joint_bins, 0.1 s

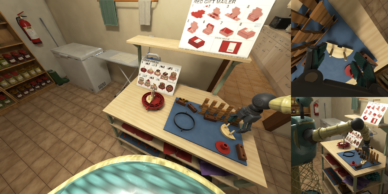R joints 133 55 24 110 106 57 104, 666 -421 108, -1 0 -100, -93 -38 1, 80. Torso joints 709. Base. Camera 128 27 711, 68 25 -69, 34 -94 0

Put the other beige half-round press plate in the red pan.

125 127 127 128 125 125 130 182 128 128 128 128
